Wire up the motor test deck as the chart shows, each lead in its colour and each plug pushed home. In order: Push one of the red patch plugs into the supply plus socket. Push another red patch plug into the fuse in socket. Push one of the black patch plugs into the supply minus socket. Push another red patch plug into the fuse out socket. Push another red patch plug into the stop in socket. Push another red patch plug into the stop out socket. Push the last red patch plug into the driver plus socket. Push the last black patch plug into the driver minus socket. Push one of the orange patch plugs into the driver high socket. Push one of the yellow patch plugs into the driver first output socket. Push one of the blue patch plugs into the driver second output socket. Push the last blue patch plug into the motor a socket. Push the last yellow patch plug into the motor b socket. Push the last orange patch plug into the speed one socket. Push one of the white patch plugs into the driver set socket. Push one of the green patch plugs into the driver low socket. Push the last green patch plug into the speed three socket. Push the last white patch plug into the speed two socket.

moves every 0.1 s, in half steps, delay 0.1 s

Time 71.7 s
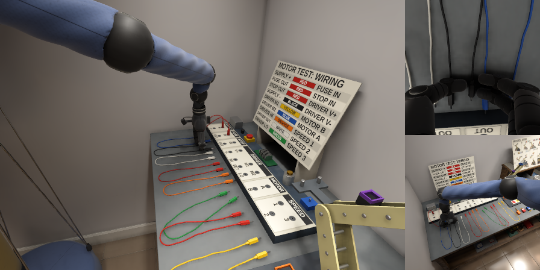C528 R496635472501600504485496599019t500478658i515520660m485519659e456510374

hold
R499502498500500500500t500505500i500495500m500496501
hold
Rt500505500m500496501
Rt500504500i500495500m500495500
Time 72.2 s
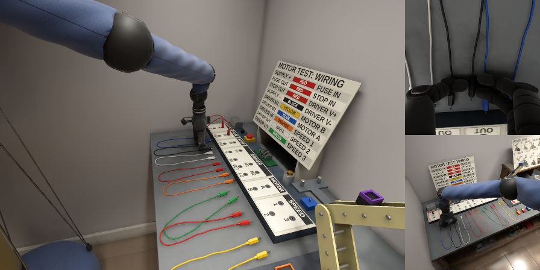C528 R496635472502600504485496599015t500480658i515519660m485517660e456510375

Ri500495500m500495500
Rt500503500i500495500m500495500
Rt500498500i500495500m500501500
Ri500495500
Ri500495500
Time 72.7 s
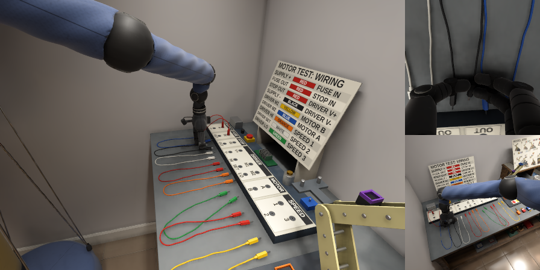C528 R497635472501600504485496599005t500484659i515513660m485512660e456510375

Ri500495500
R496500500i500494499
hold
Ri500494499
Rt500503499i500499499m500499500
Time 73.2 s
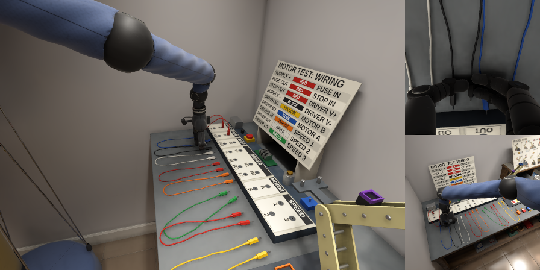C528 R496635473501600504485496599006t500482659i515507660m485513660e456510375

Rt500505498i500498498m500498499
R497500499
hold
hold
R497492499t500503499
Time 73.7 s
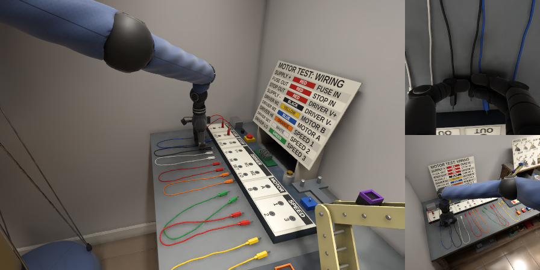C528 R496635472502600504485496599004t500483658i515507660m485513659e456510375

R495478498
R484450491502500499500e518478474
R466424485503500497500m500498499e523476444
R452402476509502495500e520488407
R442392471516502492500e517492382
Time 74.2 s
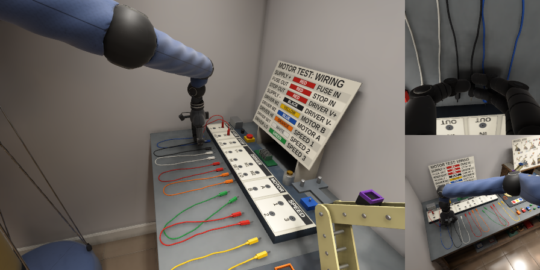C528 R495628471502600505485495599003t500485658i515507660m485513659e460506367

R438388466519504493500
R436388467519504495500
R435386469521506498500t500503499i500497499m500497499e509466396
R433388470520506501500e508460403
R432386468520508503500e503464407
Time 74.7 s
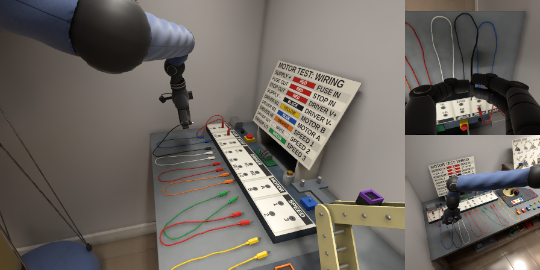C528 R481600463510598520487482597003t500485658i515507660m485513659e464501337

R430390469521508505500e495474410
R433386470521510505500t500504499i500496498m500497499
R433386470522512507500t500504498m500496499
R433386472523514510500t500505498i500495498
R434388474526516511500i500495497m500495498
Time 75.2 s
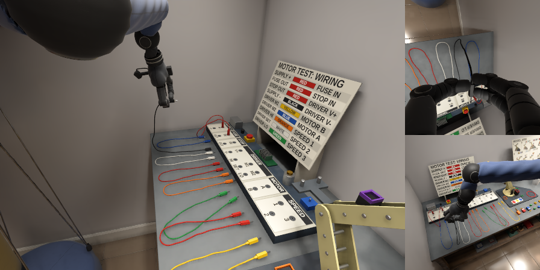C528 R464571455511592537496464593002t500485658i515507660m485512660e463493314

R436384478529520514500t500506497i500494497e479476412
R440384483533522519500m500494497
R452394493538528526500t500507496i500493496
R467414504543536533500m500493497
R491450521544540537500t500508496i500493496
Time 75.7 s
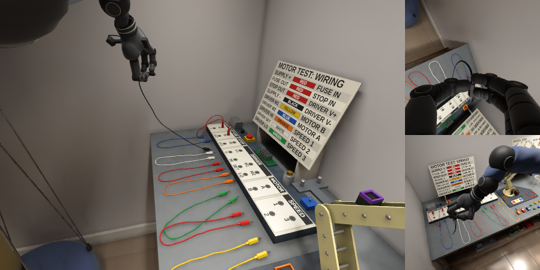C528 R448539448509580559522440577001t500485658i515506661m485512660e458489293

R518486536544540537500
R543524550543538535500t500509495i500492495m500492496
R559550559541538534500t500510495e442594471
R569570561538538532500
R575580561537538529500t500511494i500491495m500491495
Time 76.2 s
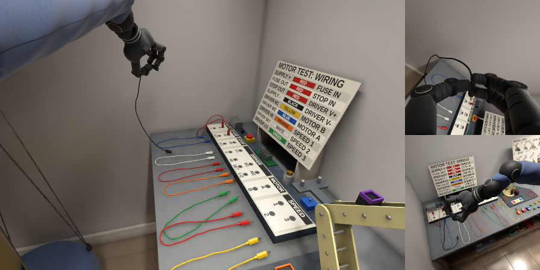C528 R454538458511558581564434539001t500486659i515506660m485512661e447505282

R574588559535534525500
R576592559533534524500t500511493i500490494m500489494e446606532
R574592557529532521500e451598545
R574594557529532521500t500512493i500489494e451598555
R573594556531530518500e447598563
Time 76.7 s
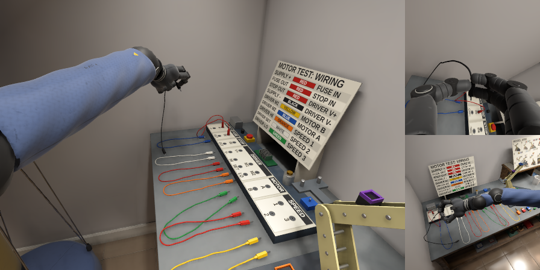C528 R474559474524539589585447501000t500486659i515505660m485512661e435531290

R575596555531530518500t500513492i500489493m500488493e445598575
R572596554530532516500e444594584
R570600554530532516500t500515491i500488492m500487493
R570598552532534516500
R569598551534536517500e432584623
